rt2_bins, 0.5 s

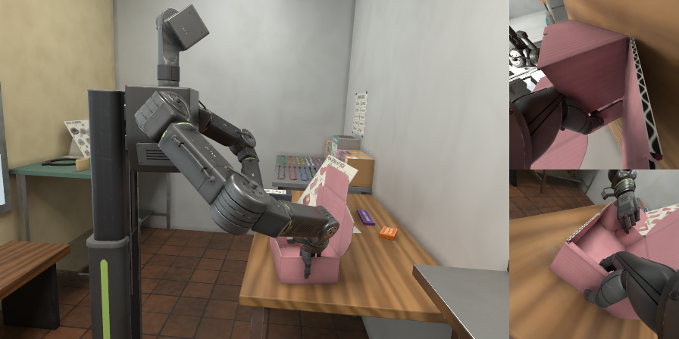R 465 -147 31, 0 -7 -100, 4 100 -7, 24, tips 13 27 103, 17 63 105, 3 64 105, -11 64 102, -23 60 92. L 504 101 55, 89 10 -44, -8 100 4, 0, tips 13 -32 104, 14 -41 105, 5 -38 53, -9 -36 47, -18 -35 43. Base. Camera 234 -1055 503, 8 98 -19, 100 -7 4

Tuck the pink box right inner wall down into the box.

0 129 127 128 146 126 128 231 129 131 126 129 125 128 128 126 128 128 127 128 128 127 128 128 128 127 129 124 130 255 129 121 120 131 135 119 128 128 128 128 128 128 128 128 128 128 128 128
